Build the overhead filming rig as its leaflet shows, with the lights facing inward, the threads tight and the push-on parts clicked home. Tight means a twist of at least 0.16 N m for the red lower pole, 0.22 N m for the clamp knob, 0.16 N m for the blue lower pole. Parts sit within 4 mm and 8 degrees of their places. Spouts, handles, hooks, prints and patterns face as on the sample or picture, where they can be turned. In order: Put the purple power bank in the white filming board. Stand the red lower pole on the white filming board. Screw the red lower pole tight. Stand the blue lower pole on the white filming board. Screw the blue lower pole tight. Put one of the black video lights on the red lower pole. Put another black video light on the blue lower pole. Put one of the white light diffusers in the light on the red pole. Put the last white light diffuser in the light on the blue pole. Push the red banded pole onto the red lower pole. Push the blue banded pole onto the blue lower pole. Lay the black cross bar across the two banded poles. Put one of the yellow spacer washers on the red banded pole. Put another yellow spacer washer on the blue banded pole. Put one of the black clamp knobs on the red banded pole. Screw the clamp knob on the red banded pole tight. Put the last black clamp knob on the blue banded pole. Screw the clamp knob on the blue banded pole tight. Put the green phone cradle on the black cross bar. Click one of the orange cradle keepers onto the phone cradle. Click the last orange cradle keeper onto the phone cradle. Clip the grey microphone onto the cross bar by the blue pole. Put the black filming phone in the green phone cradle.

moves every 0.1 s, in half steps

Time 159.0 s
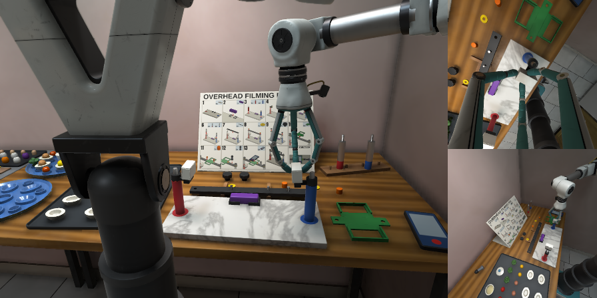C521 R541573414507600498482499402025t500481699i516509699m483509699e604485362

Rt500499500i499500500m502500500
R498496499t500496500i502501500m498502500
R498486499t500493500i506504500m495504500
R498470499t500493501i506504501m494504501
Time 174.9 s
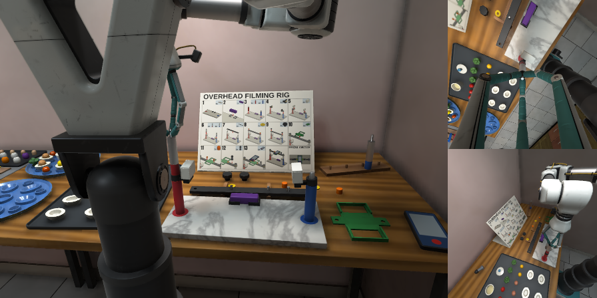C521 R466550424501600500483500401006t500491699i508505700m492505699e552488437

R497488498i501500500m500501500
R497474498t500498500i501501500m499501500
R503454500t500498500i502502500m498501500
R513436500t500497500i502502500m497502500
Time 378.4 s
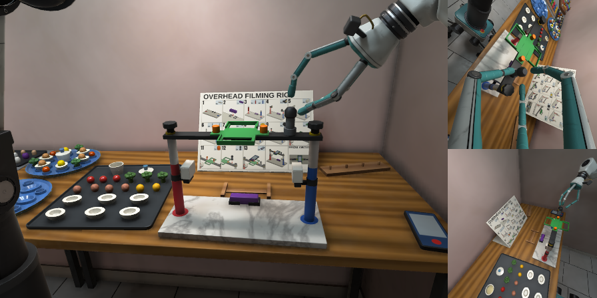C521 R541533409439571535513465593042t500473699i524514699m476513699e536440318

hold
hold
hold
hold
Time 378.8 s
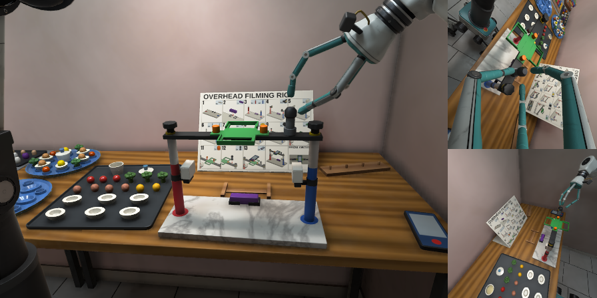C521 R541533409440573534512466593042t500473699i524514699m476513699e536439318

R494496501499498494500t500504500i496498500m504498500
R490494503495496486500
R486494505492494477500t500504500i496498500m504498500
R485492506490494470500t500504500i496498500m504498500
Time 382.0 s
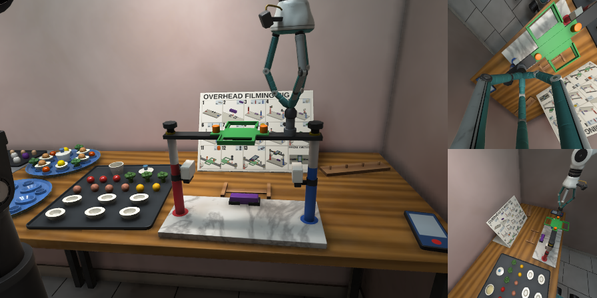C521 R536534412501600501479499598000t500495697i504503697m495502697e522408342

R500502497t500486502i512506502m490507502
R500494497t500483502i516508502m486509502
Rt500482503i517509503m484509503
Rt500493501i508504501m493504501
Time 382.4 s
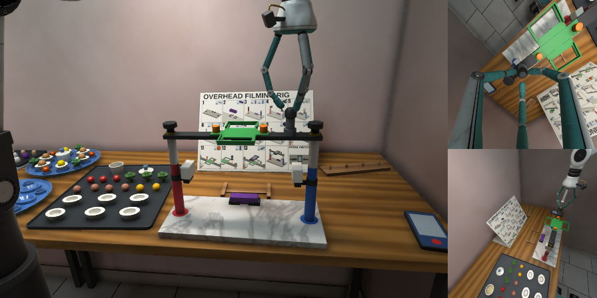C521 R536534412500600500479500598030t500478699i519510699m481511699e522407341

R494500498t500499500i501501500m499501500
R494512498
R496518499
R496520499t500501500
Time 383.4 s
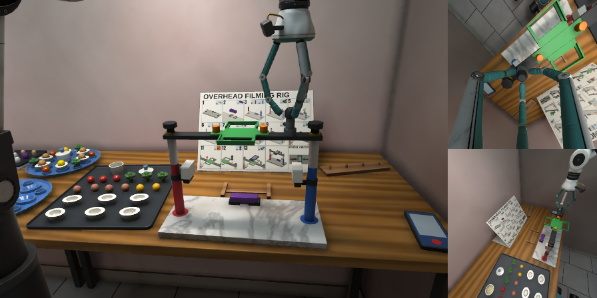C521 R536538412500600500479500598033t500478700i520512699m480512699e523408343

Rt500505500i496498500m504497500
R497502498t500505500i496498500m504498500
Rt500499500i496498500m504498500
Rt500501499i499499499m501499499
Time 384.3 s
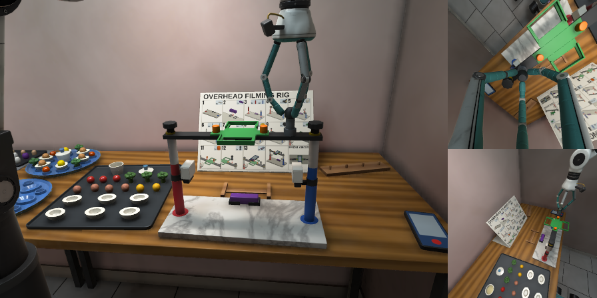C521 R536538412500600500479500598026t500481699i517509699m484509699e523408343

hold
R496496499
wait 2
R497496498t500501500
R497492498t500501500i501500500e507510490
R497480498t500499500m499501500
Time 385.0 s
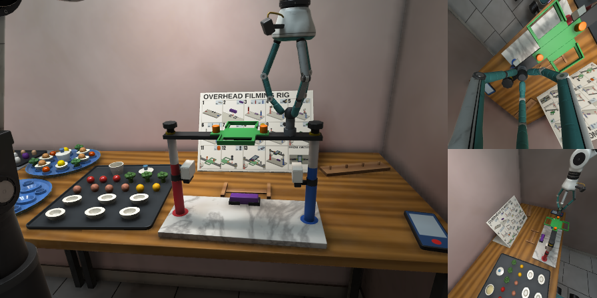C521 R536537412500600500479500598026t500480700i517510699m484509699e522408343

R501468496500498500500t500498500i502501500m498501500
R515460484500482500500t500497500i503502500m497501500
R533462469500462500500t500494500i506504500m494503500
R561474448500432500500t500489500i510506500m490506500
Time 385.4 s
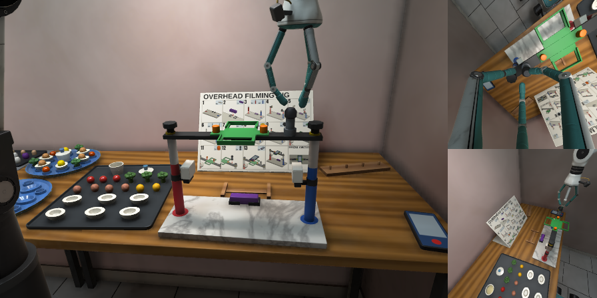C521 R540531409500600500466500594038t500475700i522513699m478512699e522408337

R583488432500410500500t500485500i513507500m487508500
R600502422500392500500t500484500i514508500m485509500
R604514423498384499500t500484500i514509500m485509500
R604526430498378499500t500484500i514509500m485509500
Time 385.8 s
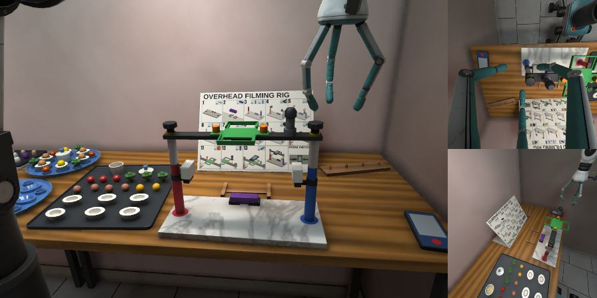C521 R557532397499600501418499557081t500453700i540523700m459523699e526418322

R602536439498374499500t500488500i511506500m489506500
R600548449497372500500
R598560458498372499500
R596572471498374499500
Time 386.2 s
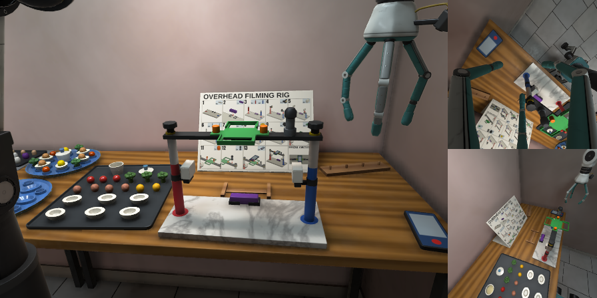C521 R574541388499600499401498486099t500444700i549528700m451528699e532431316

R593582482500376500500
R586592492500378500500
R583598499500380500500
R578602506500384500500
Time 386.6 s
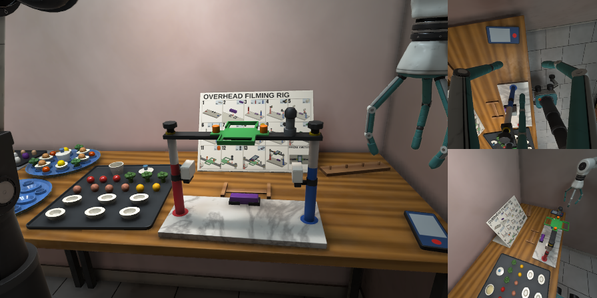C521 R590557386498600498435497424099t500444700i549528700m451528699e539446320

R576604509500386500500
R573606509500388500500
R572606511501388498500
R568608508501388498500
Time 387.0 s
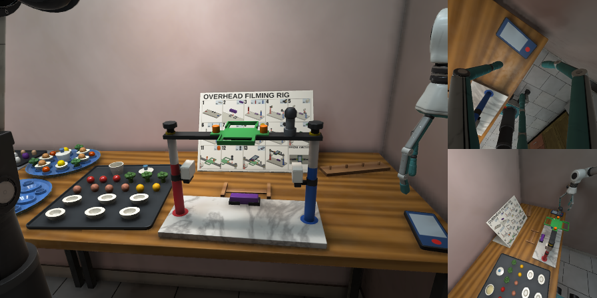C521 R603576388498600498495497400099t500444700i549528700m451528699e545462330

R564608508502388501500
R557610507502392501500
R548606506502398501500
R532588504501418498500
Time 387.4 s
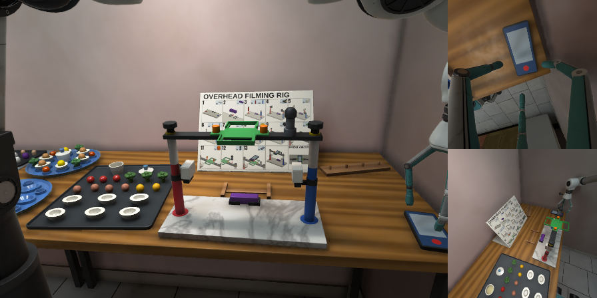C521 R613595389497600497554499416099t500444700i549528700m451528699e547480343

R516562502501442498500
R504534498500468497500
R497512498
hold
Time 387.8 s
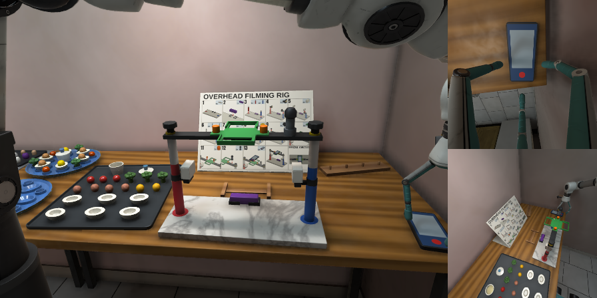C521 R615602389499600497569499428099t500444700i549528700m451528699e546488348

hold
R494496498500500500500
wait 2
R495506496
R495516494
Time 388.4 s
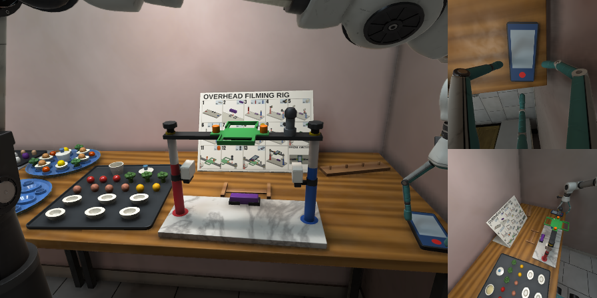C521 R615602389499600497569499428099t500444700i549528700m451528699e546488348

R493530492
R493534492
R492530497
R494520498
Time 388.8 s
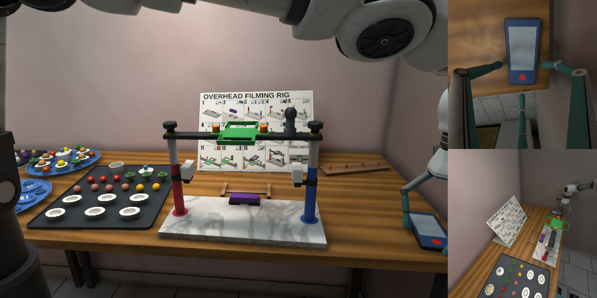C521 R614608389499600497569499428099t500444700i549528700m451528699e545493350

R494510498
R494504498
R494500498
hold
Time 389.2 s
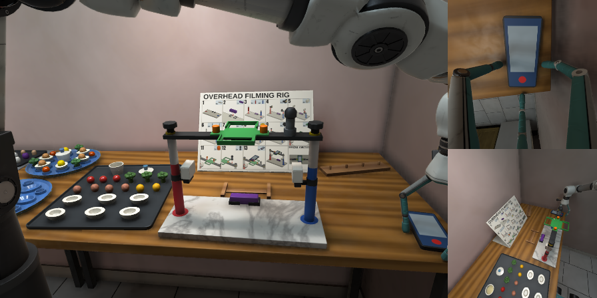C521 R614610389499600497569498428099t500444700i548528699m451528699e544494351

Ri500501500
hold
Ri501501500
hold
Rt500505500i495497500m505497500
Rt500511500i490494500m510495500
Rt500512500i489494500m511494500
Rt500512500i489494500m511494500
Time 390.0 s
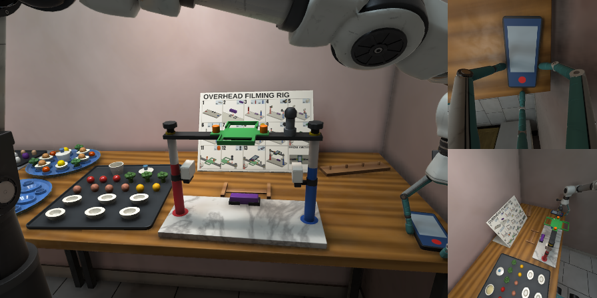C521 R615610389499600497569498428080t500453700i541524699m460523699e544495351

Rt500499500i500500501m510494500
Rt500498500i501500500m510494500
Rm510494500
Rt500505499i496497499m503499499
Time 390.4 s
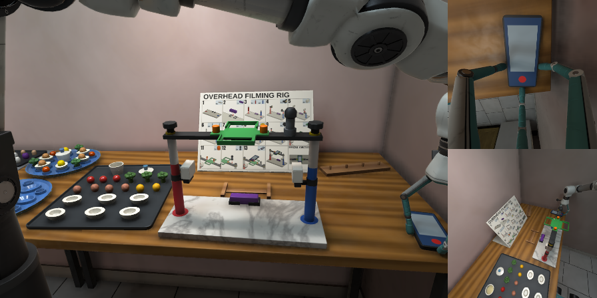C521 R614610389499600497569498428072t500453700i541524699m471516700e544495351

Rt500509499i490494499m506497498
Rt500513498i485491498m510495497
Ri485491498m511493497
Ri485490498
hold
Ri485491498
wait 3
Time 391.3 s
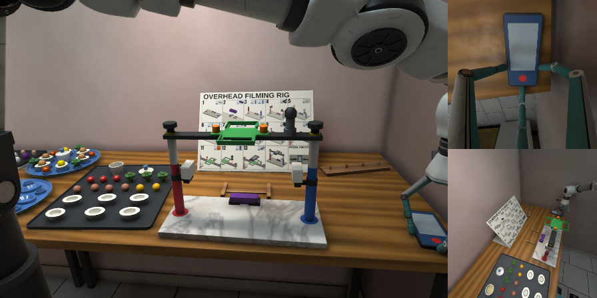C521 R615610389499600497569498428067t500456699i539524699m473516699e544495351

R494496495
R492496494
hold
hold
hold
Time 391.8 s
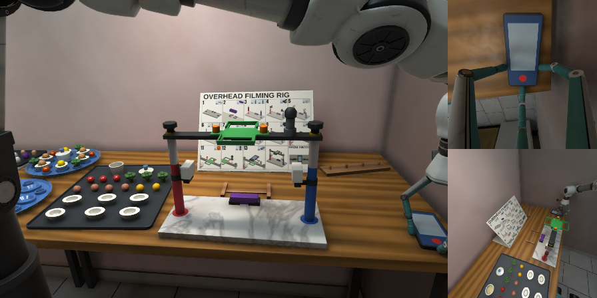C521 R614610388499600497569498428067t500456699i539524699m473516699e545494351

R492480497
R492460497m510495498
R494428498
R490400500
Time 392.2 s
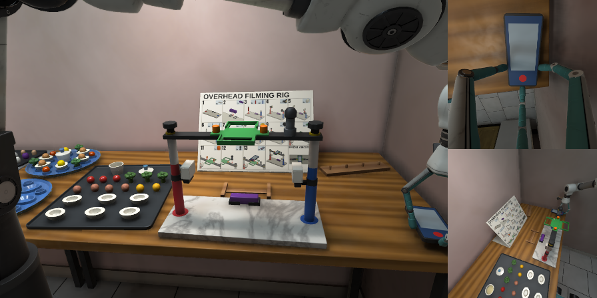C521 R614603388499600497569498428067t500456699i539524699m473516699e546490348

R478376506
R466364512502498501500
R451362519502496501500
R439366525i486489498m511495498
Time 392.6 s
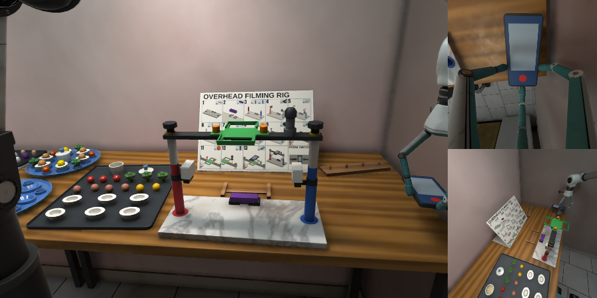C521 R609582391499600497570498429067t500456699i539524699m473516699e547474339

R427374531500496500500
R419380535e493458460
R414386538
R410390540502498501500
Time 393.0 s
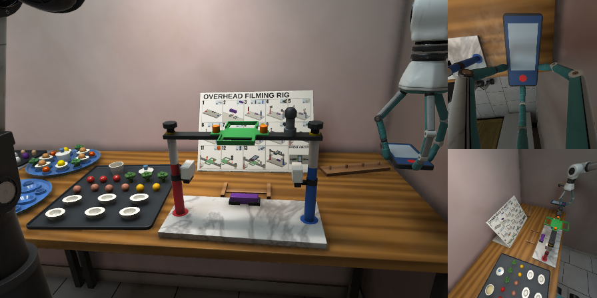C521 R597564397500600497571498430067t500456699i539524699m474516699e545463330

R406394540500496503500
R402396542
R399398542500496500500
R394402539
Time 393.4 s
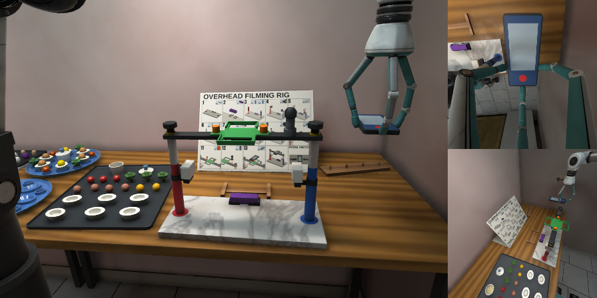C521 R579545405500600497573498432067t500456699i539524699m474516699e543458326

R389410532500496500500
R381418526
R374428519500496503500
R369438512e497494490
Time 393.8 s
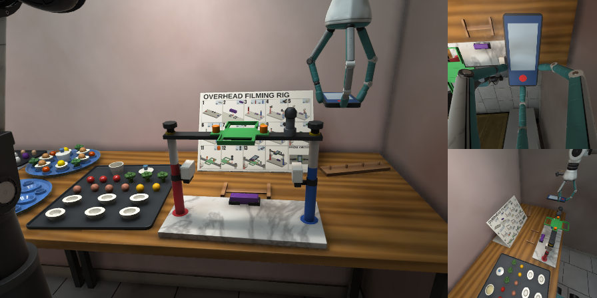C521 R559532410500600497574498433067t500456699i539524699m474516699e543455325

R363450503e497498490
R359462495502498501500e497500490
R356478486500496500500e497498488
R355488480i484490498m510495498e497494490
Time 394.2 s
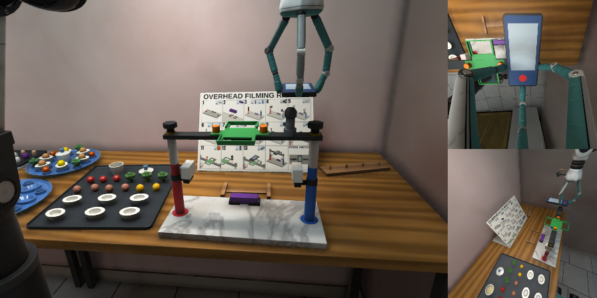C521 R536526410500600497575498434067t500456699i539524699m474516699e542455323

R355502477500496503500e498496496
R358516477500496503500
R368538477
R385556480499496502500
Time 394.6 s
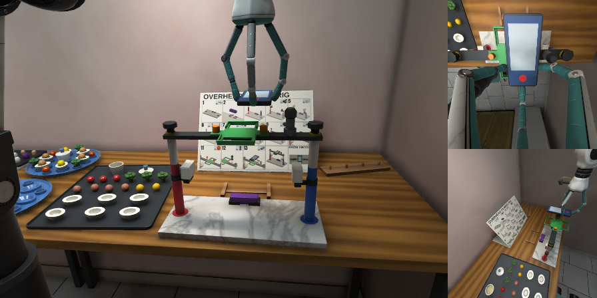C521 R513530406500600497577498436067t500456699i539524699m474516699e543456325

R419562485
R454556491
R481536496
hold
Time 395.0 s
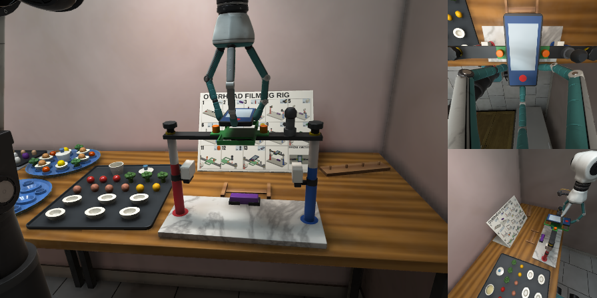C521 R505539405499600496577498437067t500456699i539524699m474516699e544459328

hold
hold
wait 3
R497498500
R499498502
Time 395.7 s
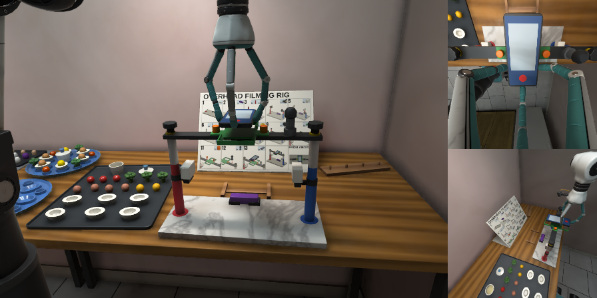C521 R505540405499600496577498437067t500456699i539524699m474516699e544459328

hold
hold
R497496498
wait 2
R496506499503500500500
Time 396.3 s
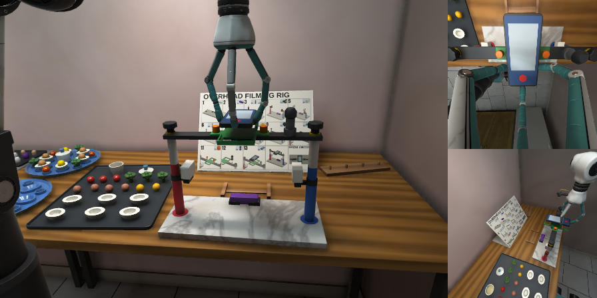C521 R506540405499600496577498437067t500456699i539524699m474516699e544459328

R496516499
R496526499502500497500
R496530499
R496528499
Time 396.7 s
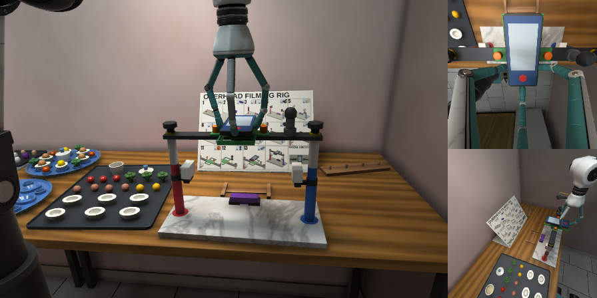C521 R505545405500600497577498437067t500456699i539524699m474516699e544459329

R497520498
R497510498
hold
hold
Rt500507500i489492498m507497499
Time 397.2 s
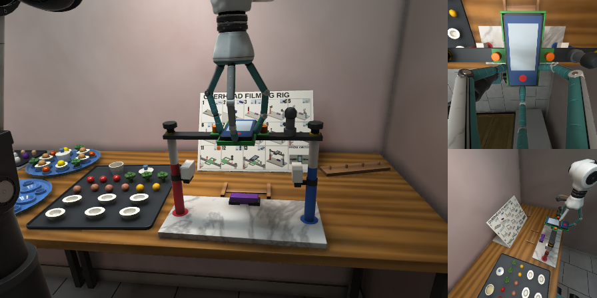C521 R505547405500600497577498437067t500456699i539524699m474516699e544459329

R496496499t500502500i496497500m502499500
R496486499t500499500i501500500m499500500
R497474498i501501500m499501500
R497458498t500499500i501501500m498501500
R497444498t500497500i503502500m495503500
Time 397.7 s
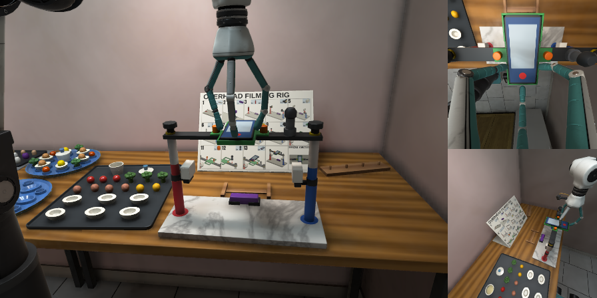C521 R505544405500600497577498437070t500455699i540525700m472517699e544458329

R496430499t500491500i507503500m486508500
R496422499t500494500i505502500m485508500
R497430498t500498500i502500500
R497446498i499498500
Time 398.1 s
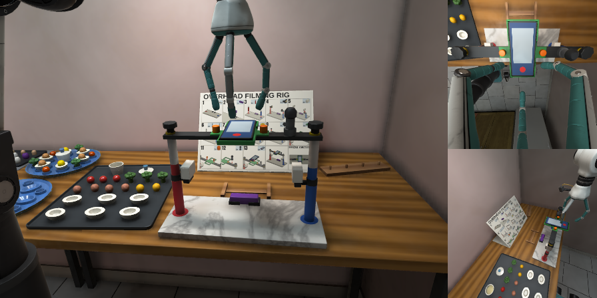C521 R505532405500600498577498437091t500448699i546527700m457525699e544457327

R497468498e498504496
Ri499499500e499504494
hold
hold
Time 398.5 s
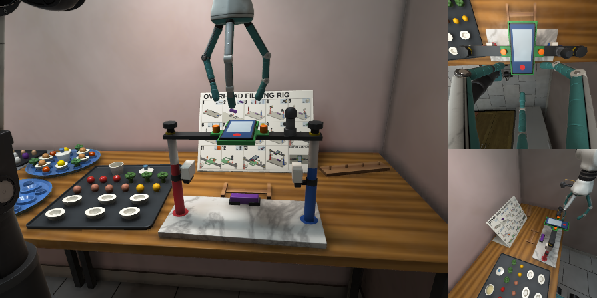C521 R505528405500600497577498437090t500448699i545526700m456526699e544458327

hold
hold
hold
hold
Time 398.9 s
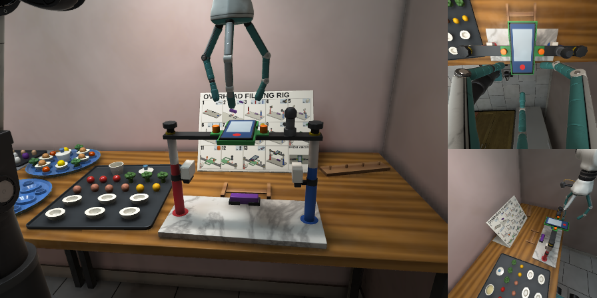C521 R505528405500600497577498437090t500448699i545526700m456526699e544459328

hold
hold
hold
hold
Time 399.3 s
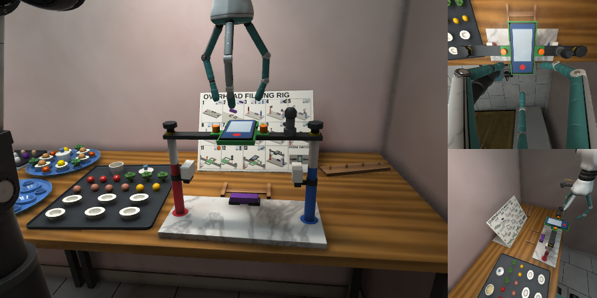C521 R505528405500600497577498437090t500448699i545526700m456526699e544459328

done
